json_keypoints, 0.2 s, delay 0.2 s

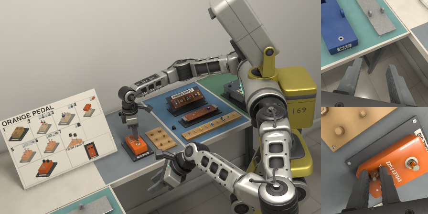R 567 -146 60, 0 0 -100, -18 98 0, 18. L 438 277 162, 73 -10 -68, -14 -99 0, 39. Base. Camera 255 1098 982, 12 -84 -53, -99 -6 -14
{"right": {"points": [567.2, -146.0, 180.2, 570.9, -164.1, 60.1, 564.1, -127.3, 60.2]}, "left": {"points": [350.2, 289.3, 243.1, 433.8, 247.7, 162.1, 441.9, 306.5, 162.1]}, "base": [0.0, 0.0, 0.000]}

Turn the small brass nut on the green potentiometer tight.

{"right": {"points": [567.2, -145.8, 180.2, 560.9, -158.7, 60.2, 574.4, -132.8, 60.3]}, "left": {"points": [350.2, 289.2, 243.1, 433.8, 247.7, 162.1, 441.9, 306.4, 162.1]}}
